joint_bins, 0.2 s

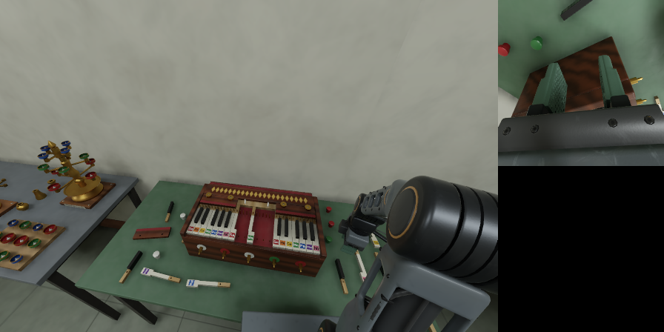R joints 26 12 127 0 40 87, 371 -154 192, 0 1 -100, -92 40 0, 40. Torso joints 472. Base. Camera 26 171 792, 78 4 -62, 5 -100 0

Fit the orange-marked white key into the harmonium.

155 147 118 128 119 146 109 128 128 128 128
